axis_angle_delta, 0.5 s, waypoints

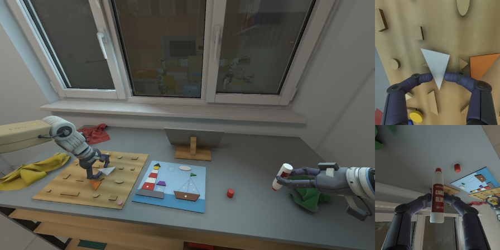R 443 -217 192, 51 48 -71, -68 73 0, 19, tips 0 -18 146, 0 18 146. L 422 540 11, 21 -5 -98, -98 -5 -20, 20, tips 0 20 129, 0 -16 129. Base. Head 14 31. Camera 117 23 544, 83 21 -52, 25 -97 0

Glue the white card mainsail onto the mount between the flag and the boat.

right position: 0.0 0.0 0.0; gripper: 0.4; thumb: 0.0 2.1 -0.9; index: 0.0 -3.2 -1.7
left position: 0.0 0.1 0.3; gripper: 1.0; thumb: 0.0 -0.4 0.0; index: 0.0 0.4 -0.1
base: 0.0 0.0 0.0
